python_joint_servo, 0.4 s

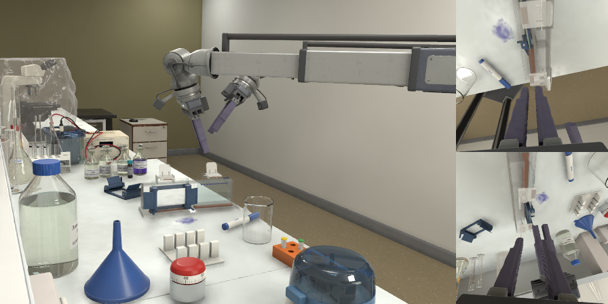R joints -3 121 126 35 -66 -35, 786 0 228, 38 55 -74, -57 77 29, 28. L joints -5 210 200 13 -104 -137, 797 51 179, -26 -19 -95, 59 -81 0, 10. Torso joints 816. Camera 412 1159 395, 27 -94 -19, -96 -28 4
right.servo_j([-0.060, 0.121, 0.126, 0.618, -1.148, -0.608])
right.gripper.move(0.028)
left.servo_j([-0.091, 0.210, 0.200, 0.223, -1.811, -2.393])
left.gripper.move(0.010)
torso.move(0.816)

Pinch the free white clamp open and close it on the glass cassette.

finish()
